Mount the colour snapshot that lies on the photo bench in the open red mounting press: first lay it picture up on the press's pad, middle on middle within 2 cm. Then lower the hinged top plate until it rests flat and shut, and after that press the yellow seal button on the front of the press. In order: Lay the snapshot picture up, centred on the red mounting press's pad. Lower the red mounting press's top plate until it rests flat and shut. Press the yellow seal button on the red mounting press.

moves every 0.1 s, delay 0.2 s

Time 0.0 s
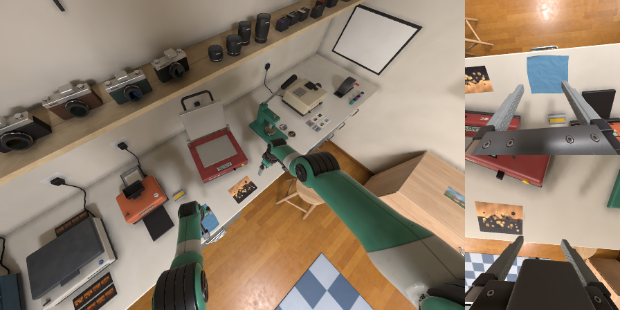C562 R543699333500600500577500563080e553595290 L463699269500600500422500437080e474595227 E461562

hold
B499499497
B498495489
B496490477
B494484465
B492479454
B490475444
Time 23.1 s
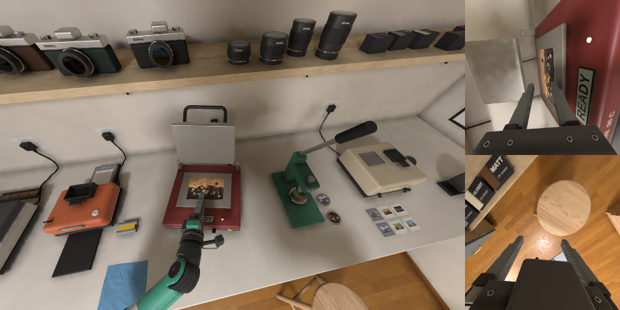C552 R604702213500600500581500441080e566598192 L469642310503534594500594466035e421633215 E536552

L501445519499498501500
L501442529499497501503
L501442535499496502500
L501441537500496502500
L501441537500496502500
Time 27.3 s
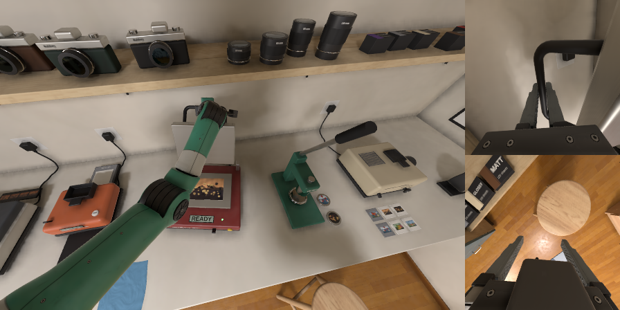C552 R604702213500600500581500441080e566598192 L470593385477546585498588452014e460587283 E536552

L499482448506500499500
L499484441507500499500
L499488437507500499500
L499495436506499499500
L500500435506499499500
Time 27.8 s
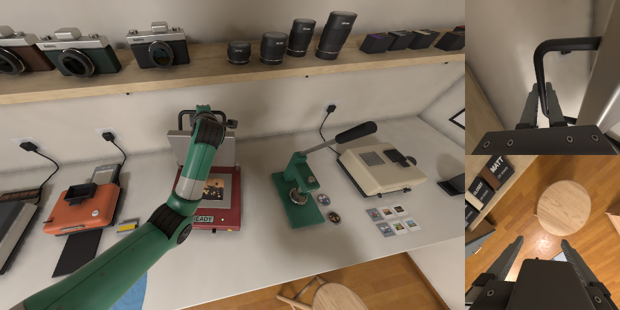C552 R604702213500600500581500441080e566598192 L469586363477537590498592461014e461603272 E536552

L500507436505499499500
L500512436505500499500
L501518438504500499500
L501523440504500499500
L501529443504500499500
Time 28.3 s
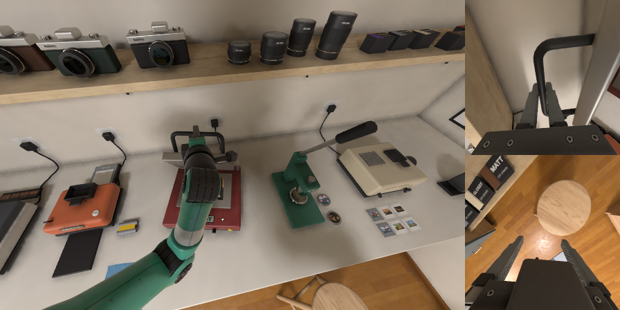C552 R604702213500600500581500441080e566598192 L468589336477529593499595470014e460618255 E536552

L501533446504500499500
L502538450
L502543453
L502547457
L502551461
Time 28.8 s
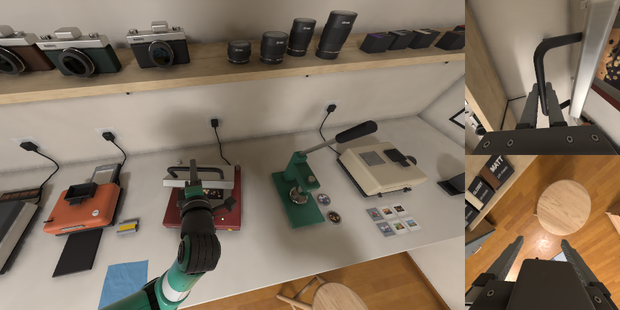C552 R604702213500600500581500441080e566598192 L467604313476524594499597475014e449630234 E536552

L502553466
L503552471
L503545479
L503536485
L503526491
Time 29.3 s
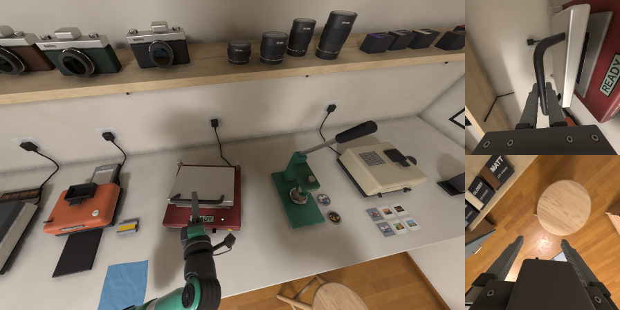C552 R604702213500600500581500441080e566598192 L467625300476524594499597475014e432634222 E536552

L503519494
L503513496
L503508498
L503505498
L503503499
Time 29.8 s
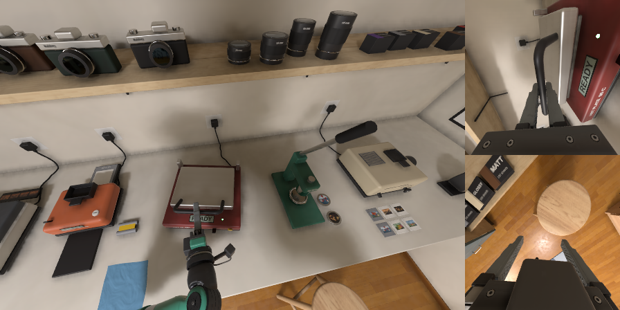C552 R604702213500600500581500441080e566598192 L467632298476525594499597475014e428634221 E536552

L503503499
L503503499
hold
hold
hold
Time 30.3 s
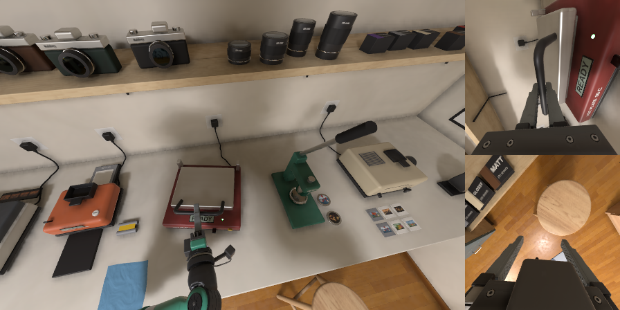C552 R604702213500600500581500441080e566598192 L467633298476525594499597474014e428634220 E536552

L501500500500500500500
hold
hold
hold
L501500499500500500520
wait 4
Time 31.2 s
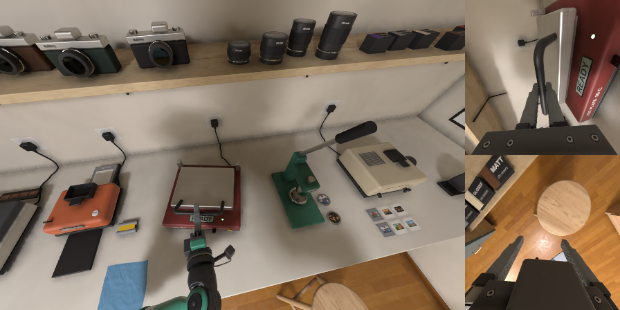C552 R604702213500600500581500441080e566598192 L467633298476525594499597474028e428634220 E536552

hold
L502499494500502499500
L509497478499507498500
L516499463497512496493
L523507459497513496500
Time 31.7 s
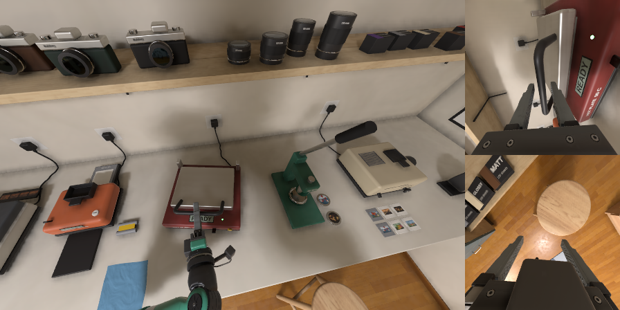C552 R604702213500600500581500441080e566598192 L468633295479525594500597474034e427634220 E536552

L529519464497512497483
L534533473498509498500
L538542478498508498483
L540547481498507498500
L539546484498506498500
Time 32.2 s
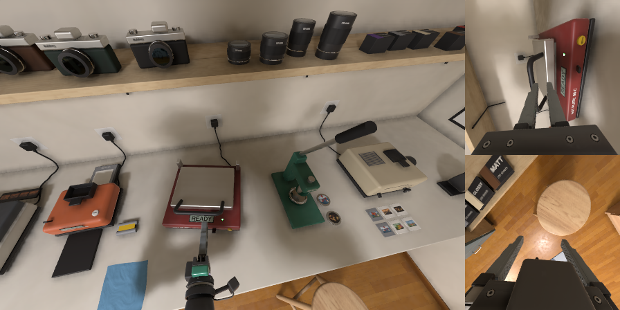C552 R604702213500600500581500441080e566598192 L480641281495529596499596471003e425634221 E536552

L535542490498505498500
L529537499498504498500
L523529509
L516521515
L510512515
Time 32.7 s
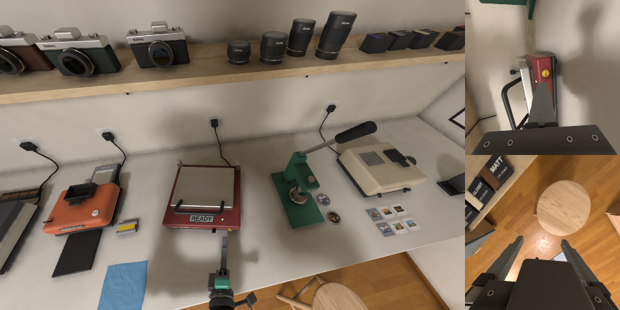C552 R604702213500600500581500441080e566598192 L493657277502530595500595470000e434634220 E536552

L505507511
L502502506
hold
hold
hold
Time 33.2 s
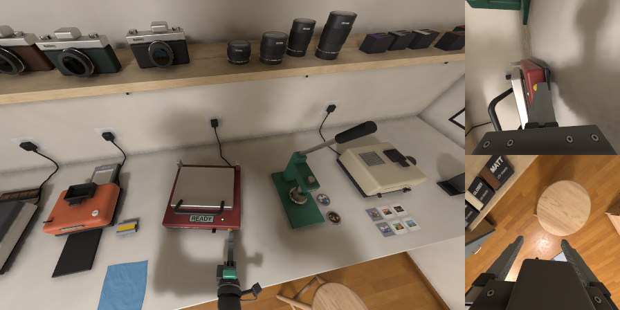C552 R604702213500600500581500441080e566598192 L497662282503531595500595469000e436633221 E536552

L500500501
L500500503
L500500505
L499500507
L499500507
L499500508500500501500
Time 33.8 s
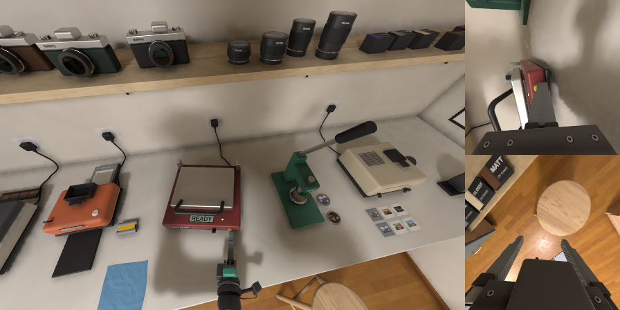C552 R604702213500600500581500441080e566598192 L497662284503531595500595469000e436634221 E536552

L499500508
L500500501500500500500
hold
hold
L499500501
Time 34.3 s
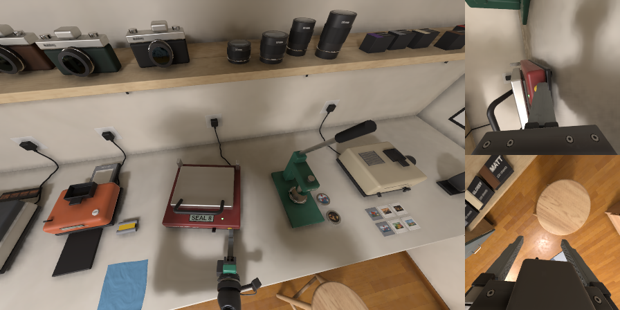C552 R604702213500600500581500441080e566598192 L497662285503531595499595469000e436633221 E536552

hold
hold
L499496490500500501500
L499491479500500501517
L502482470
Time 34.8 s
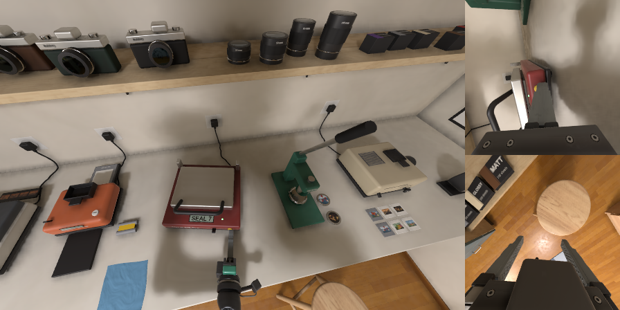C552 R604702213500600500581500441080e566598192 L497662284503531595499595469000e436634221 E536552

L506476468500500500540
L511467470500501500540
L514460472501501500540
L516456473501502501540
L516457475501502501539
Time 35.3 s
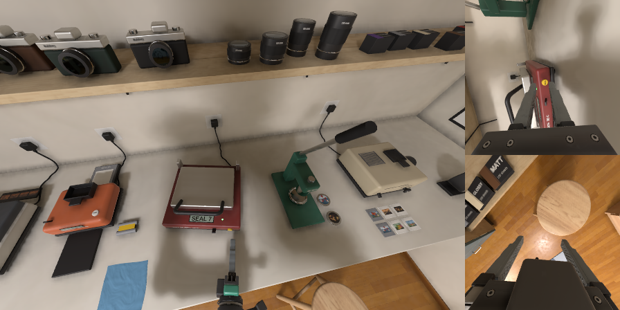C552 R604702213500600500581500441080e566598192 L500649270505531595498595469048e438633219 E536552

L512470483
L506484492500500500500
hold
hold
hold
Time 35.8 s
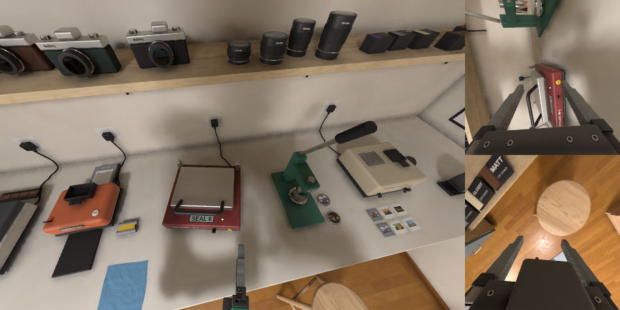C552 R604702213500600500581500441080e566598192 L504639264506531595497595469080e444632217 E536552

hold
hold
hold
hold
hold
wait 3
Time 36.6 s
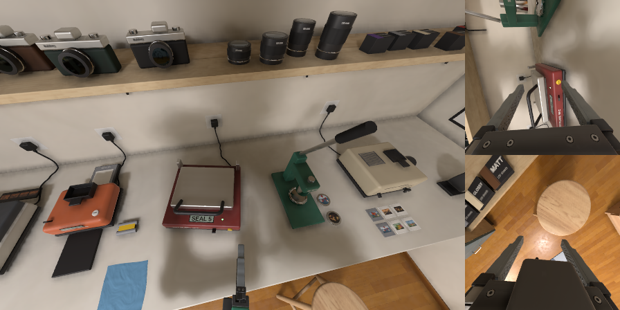C552 R604702213500600500581500441080e566598192 L504639264506531595497595469080e444632217 E536552

hold
hold
hold
hold
hold
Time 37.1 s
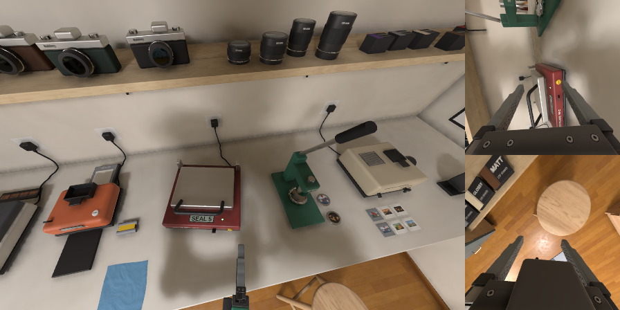C552 R604702213500600500581500441080e566598192 L504639264506531595497595469080e444632217 E536552

hold
hold
hold
hold
hold
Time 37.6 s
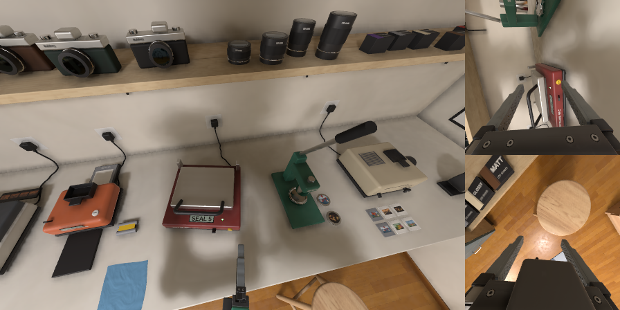C552 R604702213500600500581500441080e566598192 L504639264506531595497595469080e444632217 E536552

done
